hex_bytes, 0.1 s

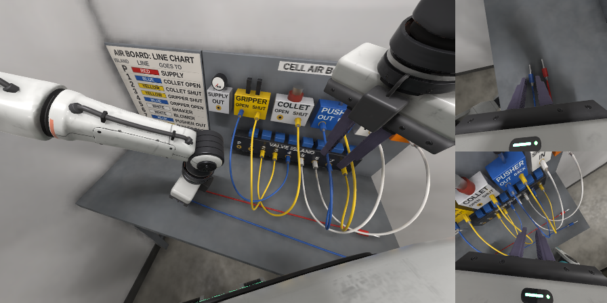R 205 217 194, 15 96 23, 56 11 -82, 24. L -137 446 232, -38 91 13, 35 1 94, 24. Base. Head -13 47. Camera 484, 0 73 68, 100 0 0

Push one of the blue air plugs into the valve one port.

800800800800800800CF07EB802867800800800CF0800800800800800
